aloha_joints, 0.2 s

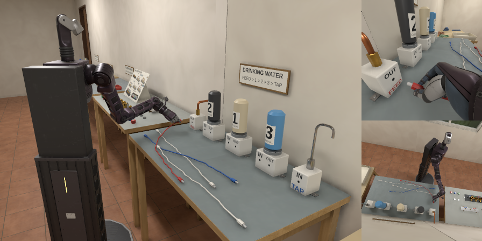R joints 28 0 46 83 -66 -74 116, 400 -530 72, 35 -56 -75, -84 -54 1, 3, tips 14 28 104, 13 50 106, 5 38 53, -9 36 47, -18 35 42. Torso joints 772. Base. Camera -1267 -605 636, 95 3 -32, 3 -100 -1
[0.481, 0.005, 0.810, 1.449, -1.149, -1.285, 2.028, 0.04, 0.014, 0.028, 0.104, 0.013, 0.050, 0.106, 0.005, 0.038, 0.053, -0.009, 0.036, 0.047, -0.018, 0.035, 0.042, 0.772, 0.000, 0.000, 0.000]

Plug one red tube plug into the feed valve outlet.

[0.538, 0.081, 0.834, 1.269, -1.194, -1.235, 2.157, 0.00, 0.018, 0.056, 0.091, 0.019, 0.021, 0.091, 0.005, 0.038, 0.053, -0.009, 0.036, 0.047, -0.018, 0.035, 0.042, 0.772, 0.000, 0.000, 0.000]
